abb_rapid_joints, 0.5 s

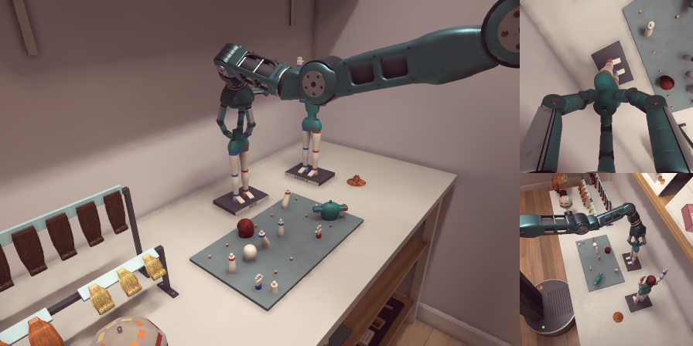R joints -4 65 37 -39 -77 -116, 729 -27 239, 11 -5 -99, -53 84 -10, 28, tips 0 -23 152, 19 11 152, -19 11 152. Torso joints 677. Base. Camera -10 674 596, 61 -66 -44, -74 -67 -2
MoveAbsJ [-4.3,65.2,37.1,-38.7,-77.3,-116.3], vmax, fine, tool0;
g_MoveTo 28.4;
Set_thumb [0.0,-23.5,151.8];
Set_index [19.3,11.1,152.0];
Set_middle [-18.8,10.9,151.8];
Set_torso [676.8];
Set_base [0.0,0.0,0.0];

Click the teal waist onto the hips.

MoveAbsJ [-4.3,65.2,37.2,-38.7,-77.3,-116.3], vmax, fine, tool0;
g_MoveTo 59.4;
Set_thumb [0.0,-39.9,152.4];
Set_index [33.7,19.9,152.4];
Set_middle [-33.5,19.8,152.4];
